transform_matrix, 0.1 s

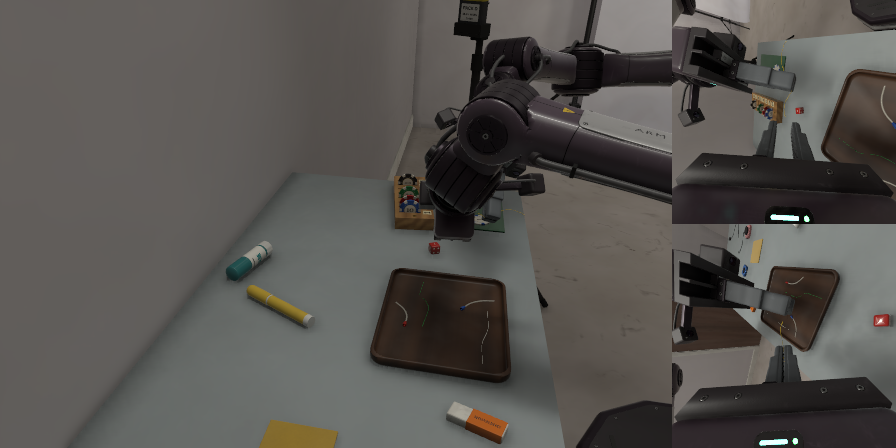R 529 164 110, 0 78 -63, 37 -59 -72, 1. L 591 187 118, 6 -81 -58, -6 58 -81, 20. Camera 591 947 462, 19 -87 -44, -98 -22 0
right matrix: 0.931 0.365 -0.002 0.529 0.232 -0.586 0.776 0.164 0.282 -0.723 -0.631 0.110; gripper: 0.001
left matrix: -0.996 -0.063 0.056 0.591 -0.082 0.577 -0.812 0.187 0.019 -0.814 -0.580 0.118; gripper: 0.020

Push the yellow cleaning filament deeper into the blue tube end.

right matrix: 0.930 0.367 -0.001 0.530 0.212 -0.535 0.818 0.164 0.300 -0.761 -0.575 0.113; gripper: 0.005
left matrix: -0.995 -0.102 0.020 0.589 -0.067 0.477 -0.876 0.187 0.080 -0.873 -0.482 0.120
